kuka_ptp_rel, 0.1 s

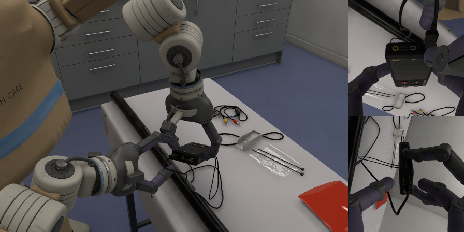R joints 68 26 -82 121 -19 -37 71, 396 80 184, 44 83 -34, 2 37 93, 32, tips 0 -24 146, 0 24 146. L joints 125 1 -118 85 -72 30 162, 430 129 172, 7 11 -99, -99 14 -6, 50, tips 0 41 145, 0 -26 145. Torso joints 468. Camera 564 -370 598, -28 79 -55, 95 32 -2

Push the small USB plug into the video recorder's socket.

R: PTP_REL {A1 0.38, A2 0.01, A3 -0.45, A4 0.02, A5 0.31, A6 0.02, A7 0.18}
R: GRIP(31.7)
L: GRIP(36.0)
